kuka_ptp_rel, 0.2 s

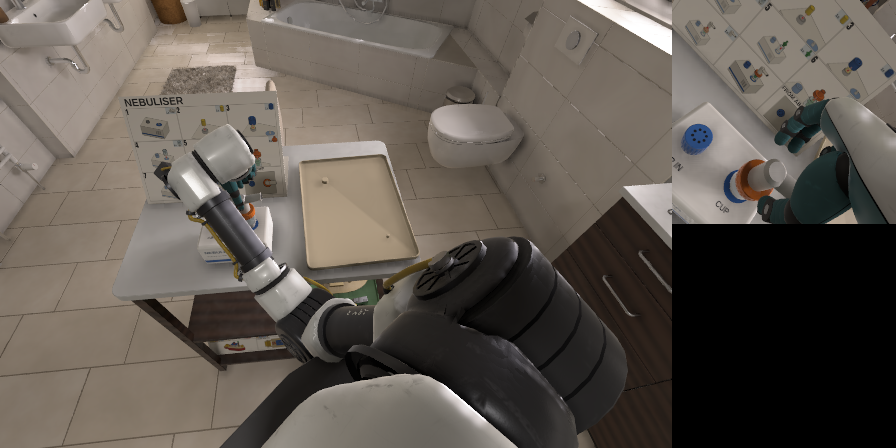R joints 26 -4 101 -21 -93 21, 532 -256 195, 1 0 -100, 88 -47 1, 52, tips 15 14 124, 24 80 125, 6 81 125, -10 41 61, -22 40 55. Torso joints 455. Base. Head -47 52. Camera 43 -58 701, 42 -45 -79, -73 -68 0

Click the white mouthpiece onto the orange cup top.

PTP_REL {A1 1.69, A2 -0.28, A3 1.49, A4 -0.40, A5 -2.99, A6 -1.07}
GRIP(50.8)
SET_ring({ring_x 0.1, ring_y 0.5, ring_z 1.0})
SET_little({little_x -0.3, little_y -0.1, little_z 1.2})
